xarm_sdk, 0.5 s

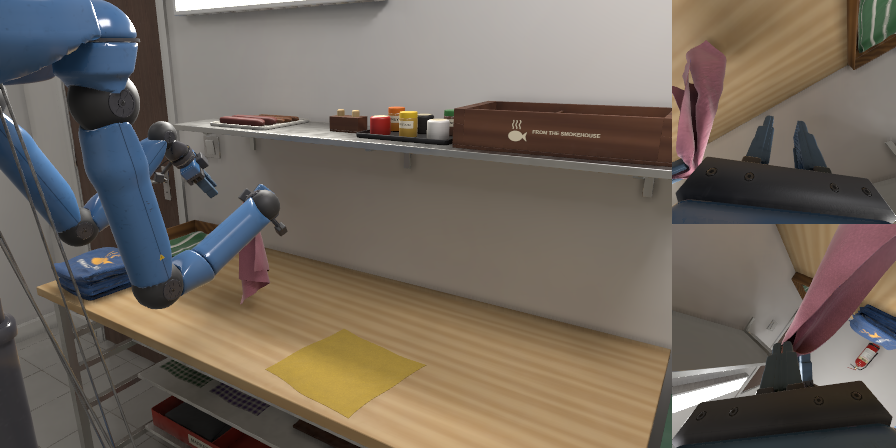R 585 -81 331, 63 74 -22, -62 32 -72, 2. L 614 98 343, 62 -10 -78, 60 71 38, 30. Base. Camera -509 -1057 724, 80 51 -30, 53 -84 -2
right.set_servo_cartesian([585.0, -80.6, 331.3, -106.7, 41.5, -51.7])
right.set_gripper_position(17)
left.set_servo_cartesian([613.9, 97.7, 343.0, 154.3, 29.8, 126.3])
left.set_gripper_position(272)
base.move(0.0, 0.0, 0.0)

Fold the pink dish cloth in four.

right.set_servo_cartesian([572.0, -99.9, 366.8, -114.1, 26.8, -58.9])
right.set_gripper_position(8)
left.set_servo_cartesian([588.3, 114.3, 337.0, 154.7, 35.6, 113.8])
base.move(0.0, 0.1, 0.0)
